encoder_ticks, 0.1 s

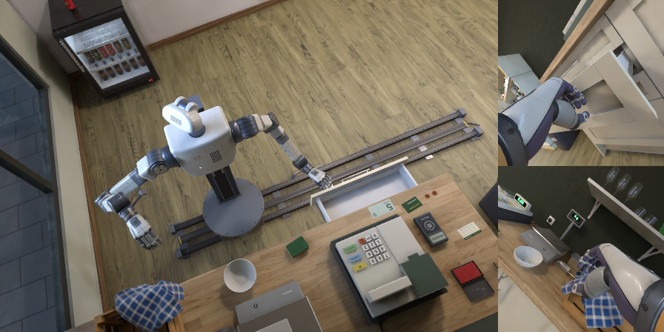R joints 5 67 37 135 82 -70 16, 440 -318 1220, 49 20 -85, 79 32 53, 32, tips 15 23 124, 21 70 125, 4 71 125, -13 71 121, -28 73 109. L joints -34 26 11 70 38 37 3, 301 559 658, 65 29 -70, -64 -29 -71, 14, tips 15 -33 124, 21 -62 125, 4 -62 126, -12 -62 122, -28 -64 110. Torso joints 720. Base. Camera 1023 68 2579, -48 6 -87, 35 93 -13
2101,2806,2474,3588,2978,1254,2232,32,15,23,124,21,70,125,4,71,125,-13,71,121,-28,73,109,1657,2346,2174,2844,2476,2474,2079,14,15,-33,124,21,-62,125,4,-62,126,-12,-62,122,-28,-64,110,720,0,0,2048

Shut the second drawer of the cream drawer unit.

2102,2807,2471,3587,2977,1256,2232,33,15,23,125,21,71,125,4,71,125,-13,71,122,-28,73,109,1733,2346,2167,2824,2473,2423,2057,15,15,-33,124,21,-63,126,4,-62,125,-12,-63,122,-28,-63,110,720,0,0,2048
